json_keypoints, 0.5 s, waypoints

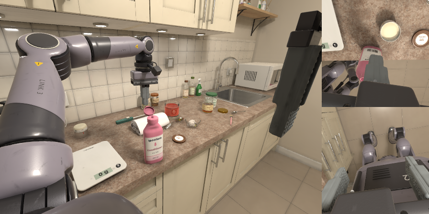R 275 52 1272, 0 0 -100, 0 -100 0, 94. L 385 558 1139, -1 1 -100, 98 -21 -1, 0. Camera 113 75 1332, 55 75 -37, 81 -59 0
{"right": {"points": [274.5, 51.6, 1392.2, 274.6, 108.9, 1272.3, 274.6, -5.1, 1272.0]}, "left": {"points": [386.0, 557.5, 1258.6, 394.6, 556.2, 1138.5, 375.0, 560.4, 1138.7]}}

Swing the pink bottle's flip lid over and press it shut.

{"right": {"points": [274.3, 51.7, 1392.3, 274.3, 109.0, 1272.4, 274.3, -5.0, 1272.2]}, "left": {"points": [385.5, 556.0, 1196.7, 394.3, 555.2, 1076.6, 374.8, 559.4, 1076.8]}}
